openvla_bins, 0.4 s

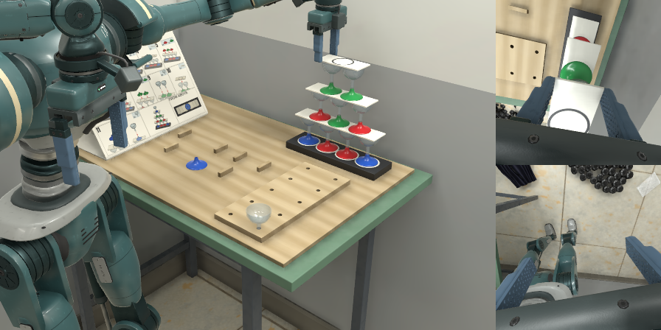R -214 -12 852, 1 88 48, -37 45 -81, 110. L 207 -294 1594, 2 88 47, 68 -36 64, 57. Base. Camera 807, -1 -88 -48

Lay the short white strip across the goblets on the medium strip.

128 128 128 128 128 128 255 128 130 129 128 128 128 176 128 128 128
